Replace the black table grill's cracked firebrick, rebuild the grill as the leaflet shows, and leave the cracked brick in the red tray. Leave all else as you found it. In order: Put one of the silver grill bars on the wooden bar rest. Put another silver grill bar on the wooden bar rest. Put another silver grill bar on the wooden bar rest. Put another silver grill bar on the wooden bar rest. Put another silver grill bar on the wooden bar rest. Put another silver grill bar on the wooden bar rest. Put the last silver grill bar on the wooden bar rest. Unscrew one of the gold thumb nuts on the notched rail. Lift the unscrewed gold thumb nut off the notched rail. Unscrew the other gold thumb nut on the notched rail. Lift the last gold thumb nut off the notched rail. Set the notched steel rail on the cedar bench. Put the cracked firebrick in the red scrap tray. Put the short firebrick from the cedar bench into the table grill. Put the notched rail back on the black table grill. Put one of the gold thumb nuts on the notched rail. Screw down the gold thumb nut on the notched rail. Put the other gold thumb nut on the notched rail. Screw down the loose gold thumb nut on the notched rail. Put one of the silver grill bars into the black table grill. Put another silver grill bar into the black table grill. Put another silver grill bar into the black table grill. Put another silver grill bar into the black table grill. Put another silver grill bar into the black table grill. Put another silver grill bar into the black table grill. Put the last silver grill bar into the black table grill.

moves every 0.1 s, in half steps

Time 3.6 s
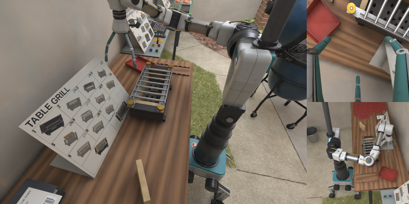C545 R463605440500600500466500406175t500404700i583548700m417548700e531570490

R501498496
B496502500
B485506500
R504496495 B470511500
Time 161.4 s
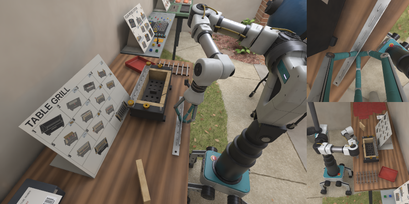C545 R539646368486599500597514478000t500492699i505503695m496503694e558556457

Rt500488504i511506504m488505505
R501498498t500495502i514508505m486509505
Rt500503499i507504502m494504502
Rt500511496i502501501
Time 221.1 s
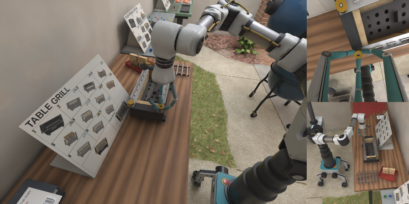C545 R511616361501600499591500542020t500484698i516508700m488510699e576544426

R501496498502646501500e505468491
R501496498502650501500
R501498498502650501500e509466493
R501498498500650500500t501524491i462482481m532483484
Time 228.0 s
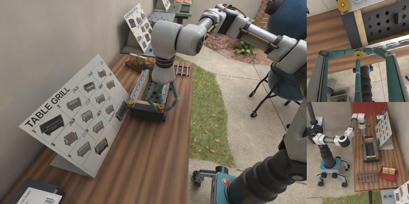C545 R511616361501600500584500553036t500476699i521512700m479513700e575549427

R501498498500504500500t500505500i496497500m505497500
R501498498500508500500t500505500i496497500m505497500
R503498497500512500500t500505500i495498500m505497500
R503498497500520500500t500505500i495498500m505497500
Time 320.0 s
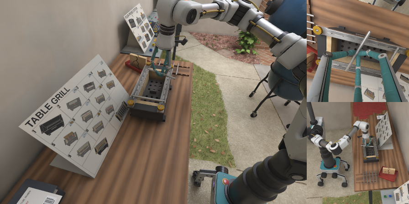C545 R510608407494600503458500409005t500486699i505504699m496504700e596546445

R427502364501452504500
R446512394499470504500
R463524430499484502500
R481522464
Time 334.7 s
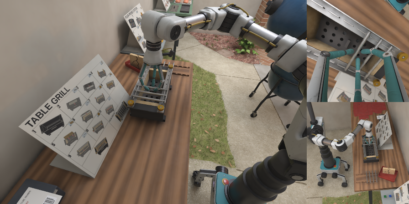C545 R501618395499600500480499402025t500480699i516509699m484510700e584550437

hold
Rt500501500
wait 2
R503480499
R504460501
R510442519500502500500
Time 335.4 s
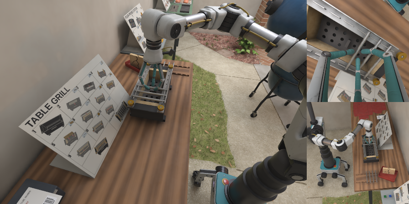C545 R501616395499600500480499402024t500481700i516509699m484509699e584549437

R519440543500508500500e526476516
R534456582500524500500e550482537
R549476619501542498500e570494553
R559488644501562498500e584506562
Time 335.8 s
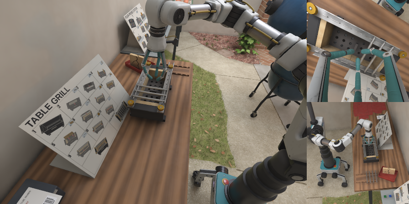C545 R505609404499600500472499404024t500481700i516509699m484509699e592546442

R564496654501574498500e585512560
R563498656501580498500e583512553
R563498656501582498500e581512546
R563498656501584498500e575512539
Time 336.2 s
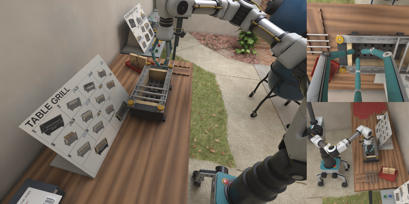C545 R516608434500600500430499428024t500481700i516509699m484509699e606548452

R563504656501584498500e573516534
R561522649503584499500e561522530
R560552640503582499500e558530527
R554582630503582499500
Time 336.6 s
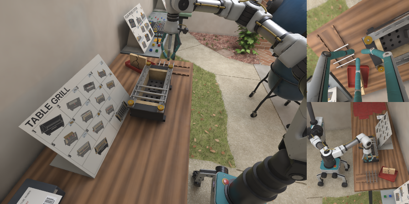C545 R525611458500600499407500464024t500481700i516509699m484509699e618551457

R548604617500582500500
R543612605500570500500
R541608593502556501500
R532592571502536501500
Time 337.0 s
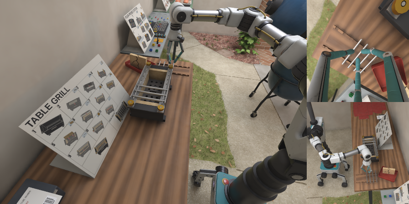C545 R534631480501600499401501513024t500481700i516509699m484509699e624559461

R523572544
R512544521
R504520508
R502504501
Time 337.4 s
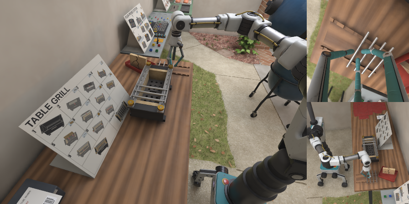C545 R537640486500600499402500521024t500481700i516509699m484509699e626563461

hold
R501498496
hold
hold
R501508496e494496498
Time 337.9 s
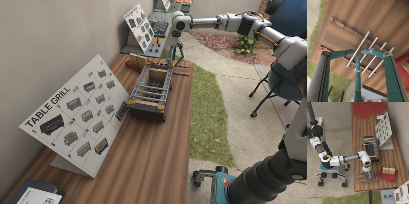C545 R537641486500600499402500520024t500481700i516509699m484509699e626563462

R502520494500502500500e492504499
R501526496e492510499
R501526496e492510499
Re492506499
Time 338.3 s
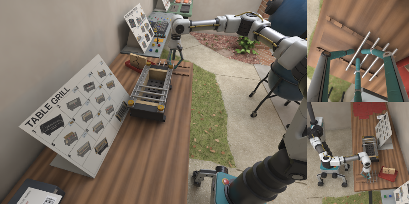C545 R537645486500600499402501521024t500481700i516509699m484509699e626563461

R501506496
hold
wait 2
Rt500505500i496498500m504498500
hold
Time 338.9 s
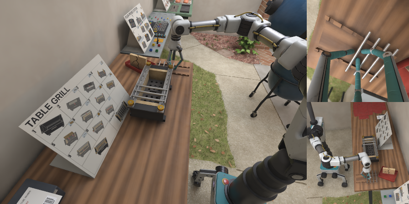C545 R537646486500600499402500521022t500483700i515509699m485509699e626563461

Rt500505500i496498500m504498500
Rt500505500i496497500m503498500
Rt500501500m503497500
Ri496497500m504497500
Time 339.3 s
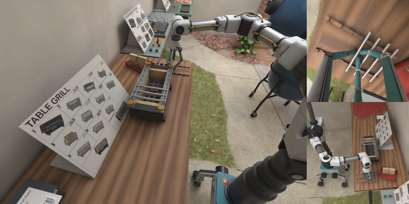C545 R537646486500600499402500521013t500487700i511507700m489507699e626563461

Ri496497500m504497500
Ri495497500m504497500
Ri495497500m505497500
Ri495496499m505497499
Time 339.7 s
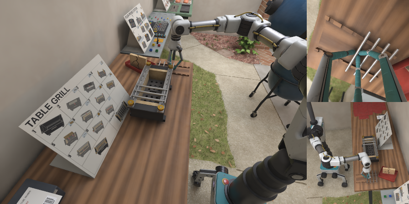C545 R537646486500600499402500521008t500485700i506505700m493505700e626563461

Rt500503499i498498499m502498499
Rt500507498i493495497m506495497
Rt500508497i492494496m507495496
hold
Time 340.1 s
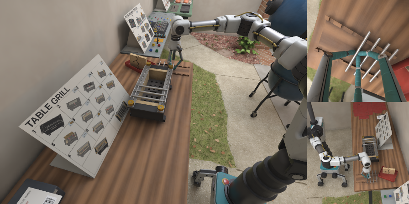C545 R537646486500600499402500521005t500486700i505504700m495504700e626563461

hold
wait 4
R501494496
hold
hold
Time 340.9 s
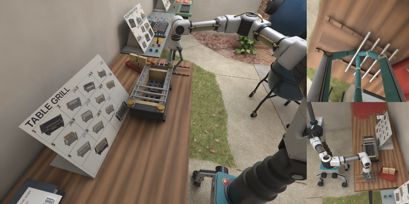C545 R537646486500600499402500521005t500486699i504504700m495504699e626563461

hold
R501478498
R501458496
R498432493
R495412483503494499500
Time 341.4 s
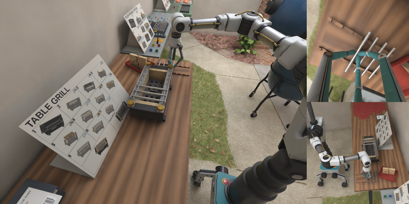C545 R537641486500600499402500521005t500486699i504504700m495504699e626562461

R487390464503478499500
R477376441503460499500
R469368419503440499500
R463374406504428499500e466450482
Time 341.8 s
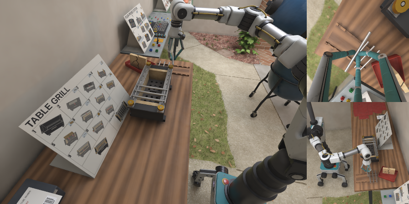C545 R533622478500600501400500502005t500486699i504504700m495504699e624556460

R456400385504418501500e460458481
R449432369504416501500e457462478
R443464355504416501500
R439484349504416501500
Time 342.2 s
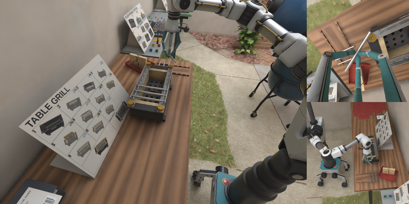C545 R524608458499600503411500455005t500486699i504504700m495504699e617549457

R438494346503416503500
R440496347501414503500e435492468
R440496347501414504500e430492464
R442496348501418504500e431490461
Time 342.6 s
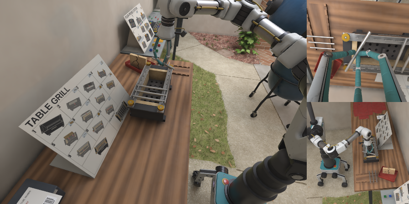C545 R514608432496600504444500417005t500486699i504504700m495504699e606547451

R444498353501428504500
R450504367501444504500
R460514399499464502500
R475524434499482502500
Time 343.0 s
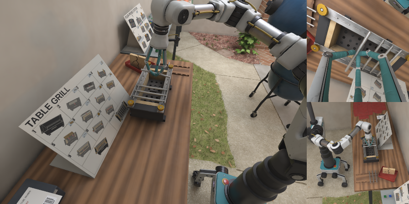C545 R504609410493600502477500403005t500486699i504504700m495504699e594547444

R489522464
R497512484499498502500
R500502494
hold
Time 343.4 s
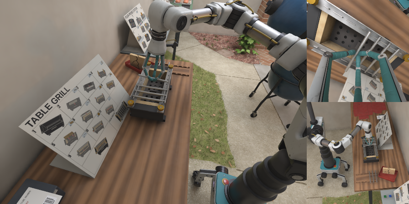C545 R502612405492600501479500402005t500486699i504504700m495504699e592548443

hold
hold
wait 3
R503508497
R505516498501498498500
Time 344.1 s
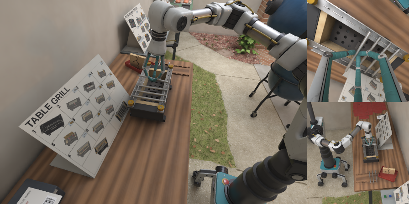C545 R502613405492600501480500402005t500486699i504504700m495504699e592549443

R508518496
R508514494
R508512494499500496500
R504512495498500493500
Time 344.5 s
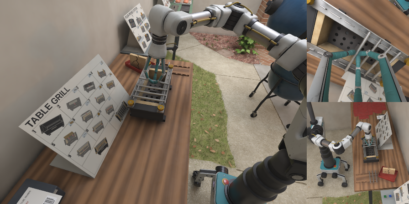C545 R504616405494600501480500402005t500486699i504504699m494504699e592550443

R501514498498500489500
R499512497498500489500e480500484
R499508497499500491500
R499504496498500493500
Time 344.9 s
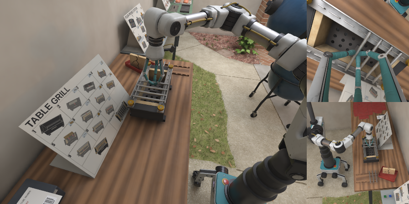C545 R503618405499600500480500402005t500486699i504504699m495504699e589550441

hold
R501500498
hold
hold
Rt500505499i495496498m505496498
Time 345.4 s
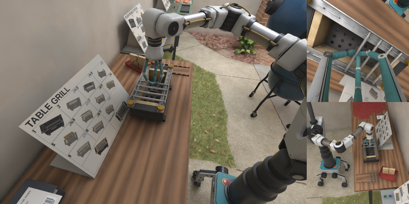C545 R503619405501600499480499402005t500486699i504504699m495504699e588550440

Rt500502499i498499499m502499499
Rt500499500i501500500m499500500
Rt500499500i501501500m499501500
Rt500498500i502501500m498501500
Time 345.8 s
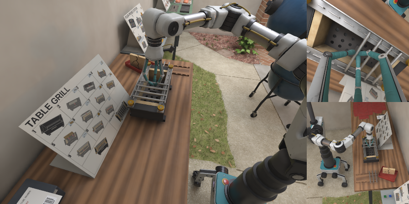C545 R503619405501600499480499402008t500484700i505505700m493505699e588550440

Rt500498500i502501500m498501500
Rt500495500i506503500m494503500
R501496498i510504500m492504500
R501488498t500498500
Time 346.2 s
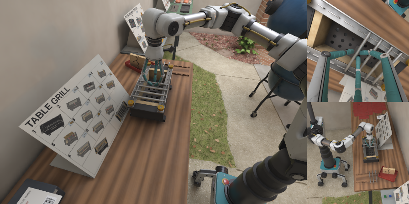C545 R503619405501600499480499402020t500479700i511508700m488508699e588550440

R501470496t500502500m496501500
R503454503t500502500
R508442518500502500500
R517444547500512500500
